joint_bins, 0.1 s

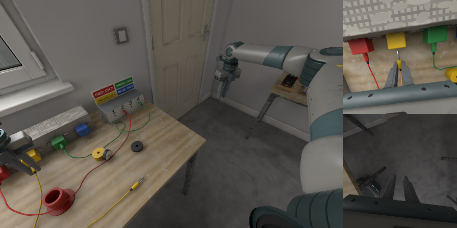R joints 102 55 -112 69 101 -80 12, 675 -539 107, 1 0 -100, 0 -100 0, 24. L joints 95 62 -105 107 89 -79 71, 557 393 56, -1 0 -100, 44 -90 0, 12. Torso joints 639. Base. Camera 133 -29 590, 69 -25 -68, -34 -94 0

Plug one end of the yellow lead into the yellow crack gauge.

128 128 128 128 128 128 128 49 128 127 128 125 129 128 126 1 128 128 128 128
